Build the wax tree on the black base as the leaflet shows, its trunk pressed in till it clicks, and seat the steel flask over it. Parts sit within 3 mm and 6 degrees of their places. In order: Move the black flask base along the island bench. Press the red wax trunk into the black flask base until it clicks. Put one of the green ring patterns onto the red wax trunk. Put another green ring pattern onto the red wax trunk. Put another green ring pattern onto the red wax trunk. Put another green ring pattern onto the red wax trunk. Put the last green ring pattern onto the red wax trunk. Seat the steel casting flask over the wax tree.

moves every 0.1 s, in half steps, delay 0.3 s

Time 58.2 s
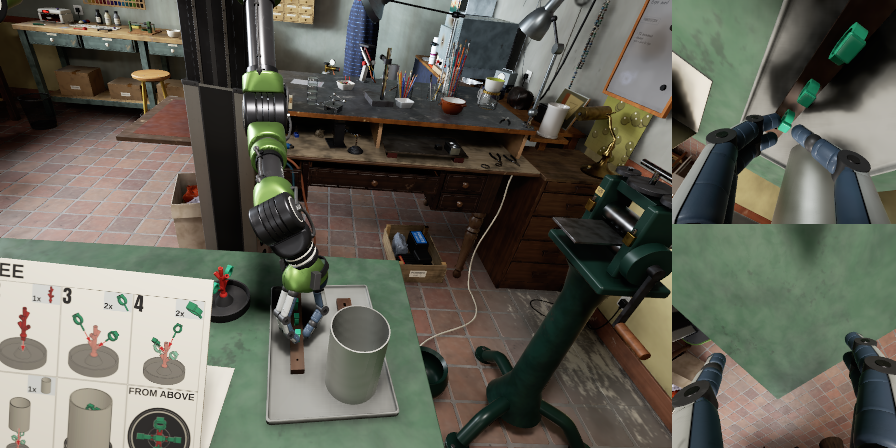C534 R314608390500600500446499416126t500425646i512574647m488574647e324523455 L494645369496592461585524547012t500516645i512488647m488487647e464572466

Lt500496500m500505500
Lt500499500i500504499m500501500
L499494502t500497498i500508497m500502498
L499486502
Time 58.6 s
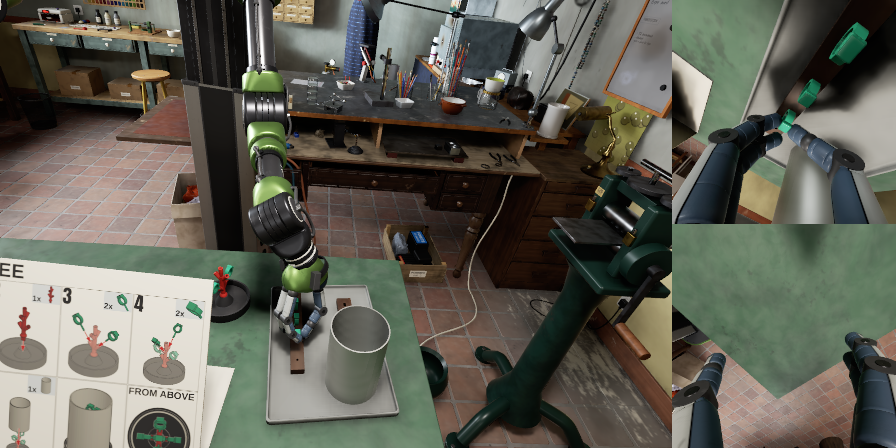C534 R313608390500600500446499416126t500425646i512574647m488574647e324523455 L494645369496592461585524547005t500512645i512488647m488492647e464572466

L499476502t500495498i500508498m500503499
L498468504
L498462504i500506498
L496458503499502502500i500507498
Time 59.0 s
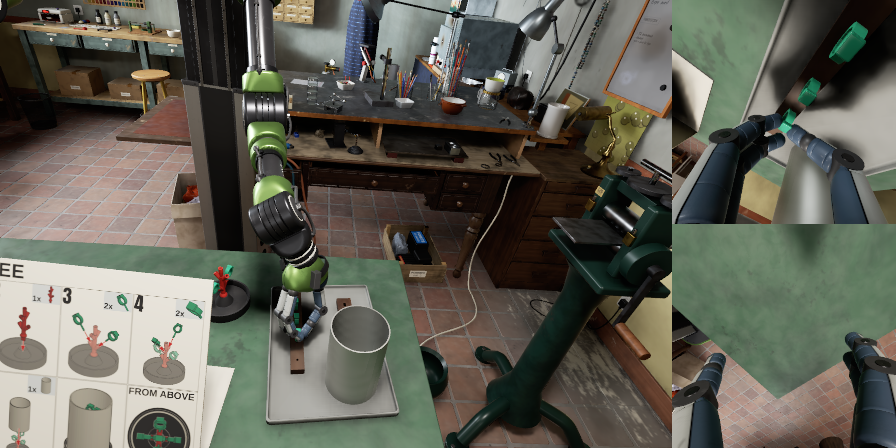C534 R314608390500600500446499416126t500425646i512574647m488574647e324523455 L494645369496592461585524547002t500512645i512490647m488495645e464572466

L487454505500508513500
L471452508500514527500
L453456523503522539500
L433462541506528547500
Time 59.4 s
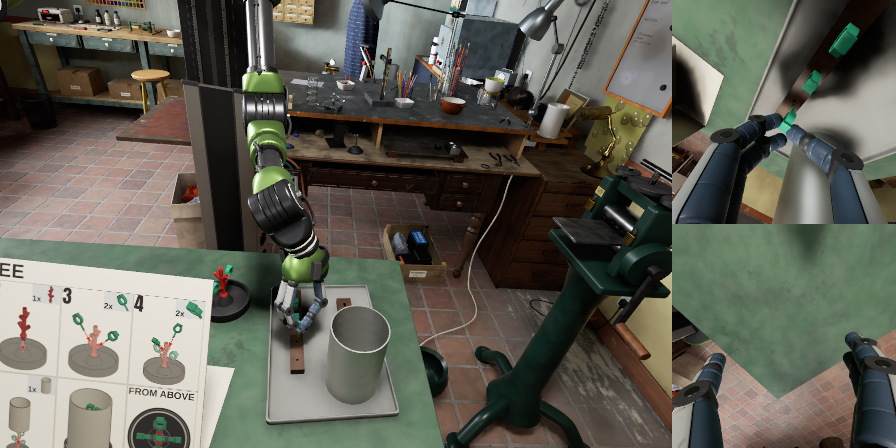C534 R314608390500600500446499416126t500425646i512574647m488574647e324523455 L494639369496592460585525547000t500511645i512490647m488497645e464573467

L422470558506530550500
L420474567506532552500
L419478574506530552500
L421482575505530549500
